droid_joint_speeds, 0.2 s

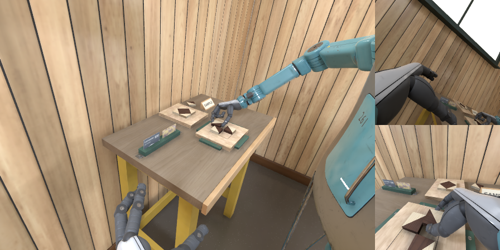R joints 66 71 -107 79 26 17 109, 483 -399 37, 16 66 -73, 97 -25 -1, 25, tips 15 18 124, 15 72 125, 7 45 63. L joints 0 59 -19 98 -6 40 128, 426 243 199, 6 -99 -12, -95 -2 -32, 96, tips 15 12 123, 21 -106 124, 4 -106 125. Torso joints 385. Base. Camera 344 433 476, 29 -82 -49, -93 -37 8

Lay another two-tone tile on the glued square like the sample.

[-0.08, -0.04, 0.06, -0.05, 0.05, 0.01, -0.07, 0.90, 0.000, 0.000, 0.000, 0.000, 0.000, 0.000, 0.000, 0.000, 0.000, -0.01, 0.00, 0.01, 0.01, 0.00, 0.00, 0.00, 0.00, 0.000, 0.000, 0.000, 0.000, 0.000, 0.000, 0.000, 0.000, 0.000, 0.000, 0.000, 0.000, 0.00]
